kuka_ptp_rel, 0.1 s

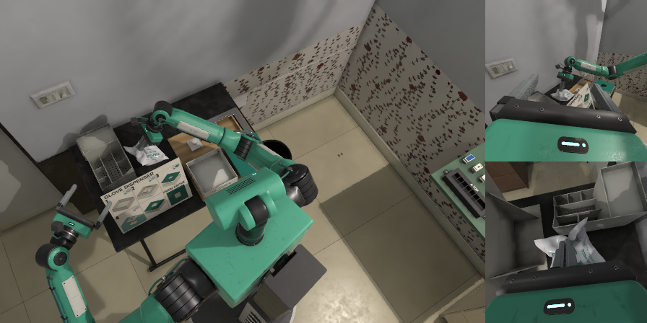R joints 47 14 -36 82 -119 86 -38, 684 -20 913, 11 57 -81, 98 -22 -2, 2. L joints 13 47 12 125 111 -59 134, 501 261 1181, 42 -90 -7, -89 -40 -22, 110. Torso joints 649. Base. Camera -107 288 2383, 28 -35 -89, -69 -72 6

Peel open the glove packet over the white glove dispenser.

R: PTP_REL {A1 -0.02, A2 0.01, A3 0.00, A4 0.09, A5 -0.01, A6 0.02, A7 0.05}
R: GRIP(2.8)
L: PTP_REL {A1 -0.05, A2 0.00, A3 0.08, A4 0.05, A5 0.02, A6 -0.01, A7 0.01}
SET_base({forward -6.0, left -14.6, turn_left -0.07})
